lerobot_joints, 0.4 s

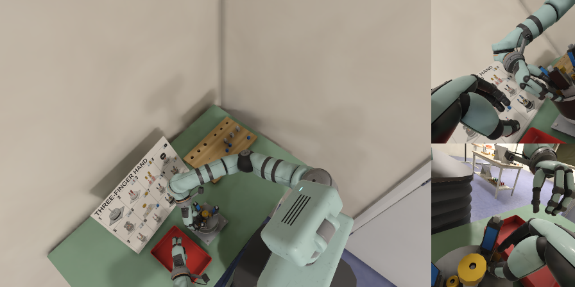R joints 66 21 -60 69 141 -106 -12, 388 13 907, -46 -19 -87, -34 94 -3, 11, tips 13 23 105, 13 56 106, 6 36 57. L joints 50 77 -81 137 -21 -38 121, 391 124 957, 34 -47 -82, -71 44 -55, 24, tips 13 -21 104, 18 -58 105, 4 -58 105. Torso joints 283. Base. Camera 130 259 2086, 30 -44 -85, -84 -54 -1
{"right_j1.pos": 66.3, "right_j2.pos": 20.9, "right_j3.pos": -60.3, "right_j4.pos": 68.9, "right_j5.pos": 140.6, "right_j6.pos": -105.6, "right_j7.pos": -12.0, "right_grip.pos": 14, "right_thumb_x.pos": 12.6, "right_thumb_y.pos": 22.8, "right_thumb_z.pos": 104.8, "right_index_x.pos": 12.7, "right_index_y.pos": 56.3, "right_index_z.pos": 106.0, "right_middle_x.pos": 5.8, "right_middle_y.pos": 36.5, "right_middle_z.pos": 57.1, "left_j1.pos": 50.0, "left_j2.pos": 77.4, "left_j3.pos": -80.6, "left_j4.pos": 137.1, "left_j5.pos": -20.8, "left_j6.pos": -37.8, "left_j7.pos": 120.7, "left_grip.pos": 30, "left_thumb_x.pos": 12.7, "left_thumb_y.pos": -20.8, "left_thumb_z.pos": 104.4, "left_index_x.pos": 17.8, "left_index_y.pos": -57.7, "left_index_z.pos": 105.5, "left_middle_x.pos": 3.5, "left_middle_y.pos": -57.6, "left_middle_z.pos": 105.1, "t1.pos": 283.0, "forward.pos": 0.0, "left.pos": 0.0, "turn_left.pos": 0.0}

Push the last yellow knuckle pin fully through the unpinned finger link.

{"right_j1.pos": 68.7, "right_j2.pos": 20.5, "right_j3.pos": -60.0, "right_j4.pos": 67.2, "right_j5.pos": 142.9, "right_j6.pos": -107.2, "right_j7.pos": -11.1, "right_grip.pos": 14, "right_thumb_x.pos": 12.5, "right_thumb_y.pos": 22.2, "right_thumb_z.pos": 104.9, "right_index_x.pos": 12.9, "right_index_y.pos": 55.2, "right_index_z.pos": 105.0, "right_middle_x.pos": 4.7, "right_middle_y.pos": 36.5, "right_middle_z.pos": 61.1, "left_j1.pos": 50.0, "left_j2.pos": 77.4, "left_j3.pos": -80.6, "left_j4.pos": 137.1, "left_j5.pos": -20.8, "left_j6.pos": -37.8, "left_j7.pos": 120.7, "left_grip.pos": 30, "left_thumb_x.pos": 13.1, "left_thumb_y.pos": -20.7, "left_thumb_z.pos": 104.1, "left_index_x.pos": 17.7, "left_index_y.pos": -57.5, "left_index_z.pos": 106.2, "left_middle_x.pos": 3.5, "left_middle_y.pos": -57.8, "left_middle_z.pos": 105.2, "t1.pos": 283.1, "forward.pos": 0.1, "left.pos": -0.1, "turn_left.pos": 0.0}
